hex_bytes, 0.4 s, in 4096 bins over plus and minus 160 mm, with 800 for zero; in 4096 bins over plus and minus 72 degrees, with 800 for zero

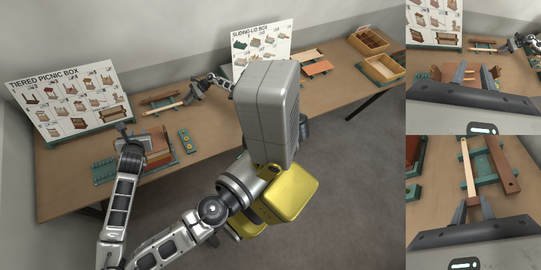R -51 926 747, -72 61 -31, -40 0 92, 31. L -207 646 364, -16 57 81, 98 0 20, 32. Base. Camera 958, 5 87 49, 100 -6 0

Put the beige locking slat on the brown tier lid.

8EA7FB748800800800FFF800800800800800800B47800800800
